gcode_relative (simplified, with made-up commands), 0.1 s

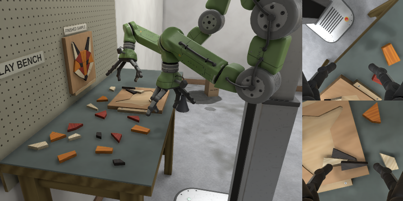R 518 -186 84, 0 44 -90, 97 -23 -11, 126, tips 18 -99 131, 18 104 128, -18 50 147, -18 -49 147. L 249 109 74, 0 0 -100, 73 68 0, 126, tips 18 99 131, 18 -104 128, -18 -41 147, -18 41 147. Base. Camera 142 895 449, 20 -90 -39, -98 -22 0

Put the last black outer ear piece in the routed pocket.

T1 G91 G1 X-0.3 Y0.4 Z-7.7 A0.0 B-1.2 C0.2 S126.1
T1 M100 (thumb) 0.0 -1.0 -1.1
